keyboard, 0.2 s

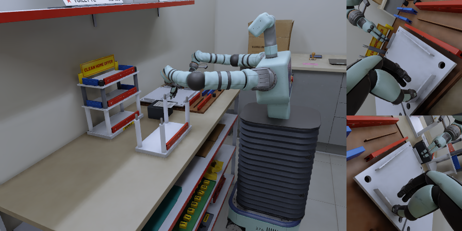R 87 550 1788, -22 97 11, -43 0 -90, 16, tips 13 25 104, 18 53 105, 4 54 105. L -32 550 1537, -22 97 10, -44 0 -90, 16, tips 13 -25 105, 18 -53 105, 3 -54 106. Base. Camera 1507, -2 40 91, 100 5 0

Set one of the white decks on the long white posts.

L> x1
